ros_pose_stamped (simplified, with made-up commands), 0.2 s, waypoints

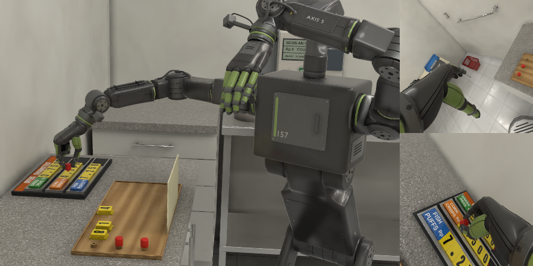R 299 -698 78, 1 2 -100, 83 -56 0, 6, tips 15 32 124, 16 60 125, 7 45 62, -10 42 56, -22 41 51. L 427 -9 402, 0 0 -100, -100 0 0, 96, tips 15 12 123, 21 -106 124, 4 -106 125, -13 -107 122, -28 -104 102. Base. Camera 1495 594 671, -80 -53 -27, -56 83 3
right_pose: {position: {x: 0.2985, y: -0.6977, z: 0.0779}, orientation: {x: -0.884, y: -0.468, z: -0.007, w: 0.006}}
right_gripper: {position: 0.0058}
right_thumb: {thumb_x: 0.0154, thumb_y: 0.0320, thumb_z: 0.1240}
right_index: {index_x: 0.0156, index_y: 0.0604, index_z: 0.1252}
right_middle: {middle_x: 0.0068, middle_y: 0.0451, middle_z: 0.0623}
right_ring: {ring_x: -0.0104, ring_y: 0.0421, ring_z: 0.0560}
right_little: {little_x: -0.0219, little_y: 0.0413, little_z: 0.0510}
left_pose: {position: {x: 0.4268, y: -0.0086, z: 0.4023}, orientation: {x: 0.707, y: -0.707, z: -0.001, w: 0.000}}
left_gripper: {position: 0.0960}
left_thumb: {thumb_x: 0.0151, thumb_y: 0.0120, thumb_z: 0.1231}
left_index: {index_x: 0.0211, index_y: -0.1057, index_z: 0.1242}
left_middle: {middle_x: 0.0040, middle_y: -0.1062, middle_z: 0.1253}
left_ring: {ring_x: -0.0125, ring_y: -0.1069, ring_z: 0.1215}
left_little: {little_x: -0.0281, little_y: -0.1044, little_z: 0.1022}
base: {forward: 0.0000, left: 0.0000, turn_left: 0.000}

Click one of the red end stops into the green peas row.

right_pose: {position: {x: 0.2628, y: -0.7487, z: 0.0783}, orientation: {x: -0.918, y: -0.397, z: -0.003, w: 0.002}}
right_gripper: {position: 0.0000}
right_thumb: {thumb_x: 0.0162, thumb_y: 0.0432, thumb_z: 0.1208}
right_index: {index_x: 0.0173, index_y: 0.0498, index_z: 0.1221}
right_middle: {middle_x: 0.0068, middle_y: 0.0451, middle_z: 0.0622}
right_ring: {ring_x: -0.0107, ring_y: 0.0423, ring_z: 0.0560}
right_little: {little_x: -0.0215, little_y: 0.0413, little_z: 0.0508}
left_pose: {position: {x: 0.4269, y: -0.0085, z: 0.4023}, orientation: {x: 0.707, y: -0.707, z: -0.001, w: 0.000}}
base: {forward: 0.0000, left: 0.0000, turn_left: -0.001}
